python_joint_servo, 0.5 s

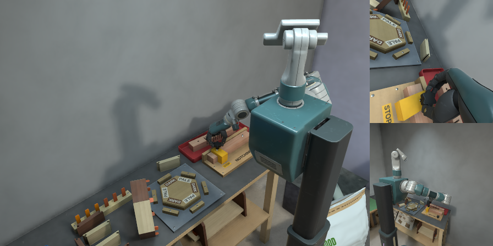R joints 53 58 -85 108 49 -36 21, 485 -139 108, 0 -1 -100, 76 65 -1, 28, tips 16 24 124, 24 67 125, 7 67 125, -10 43 56, -22 41 51. Torso joints 812. Base. Camera -411 814 1186, 62 -52 -59, -67 -74 -5
arm.servo_j([0.931, 1.013, -1.485, 1.877, 0.860, -0.633, 0.361])
arm.gripper.move(0.028)
arm.move_thumb(0.016, 0.024, 0.124)
arm.move_index(0.024, 0.067, 0.125)
arm.move_middle(0.007, 0.067, 0.125)
arm.move_ring(-0.010, 0.043, 0.056)
arm.move_little(-0.022, 0.041, 0.051)
torso.move(0.812)
base.move(0.000, 0.000, 0.000)

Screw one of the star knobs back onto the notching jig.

arm.servo_j([1.063, 1.007, -1.603, 1.781, 1.368, -0.552, -0.288])
arm.gripper.move(0.014)
arm.move_thumb(0.021, 0.066, 0.105)
arm.move_index(0.021, 0.047, 0.118)
arm.move_middle(0.005, 0.046, 0.116)
arm.move_ring(-0.010, 0.042, 0.056)
arm.move_little(-0.021, 0.041, 0.052)
